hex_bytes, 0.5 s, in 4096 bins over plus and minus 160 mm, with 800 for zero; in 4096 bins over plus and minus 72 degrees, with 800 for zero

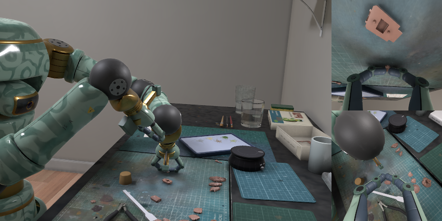R -10 203 589, 45 74 50, 74 0 -67, 0, tips 0 -6 96, 0 2 96. L 15 339 728, 6 90 42, -99 0 14, 2, tips 0 7 84, 0 -6 84. Camera 1081, 1 24 97, 100 -2 0

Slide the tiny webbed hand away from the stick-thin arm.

800800800800800800FFA800800800800800800806807809800800800E4A80084A80E8007C080A
